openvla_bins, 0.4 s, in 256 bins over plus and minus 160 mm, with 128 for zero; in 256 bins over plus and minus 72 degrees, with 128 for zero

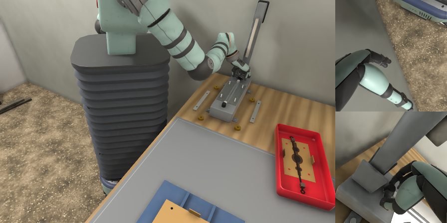R 344 -152 1057, 2 71 71, 87 34 -36, 6, tips 15 25 90, 15 51 92, 6 37 56. L -349 -144 1510, -75 38 55, -66 -49 -57, 81, tips 13 10 103, 18 -89 104, 3 -89 105. Base. Camera 1366, 3 -77 -64

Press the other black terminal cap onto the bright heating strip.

129 129 129 128 128 128 0 128 128 128 128 128 128 128 128 128 128 128 128 128 128 128 255 128 128 128 128 128 128 128 128 128 128 128 128
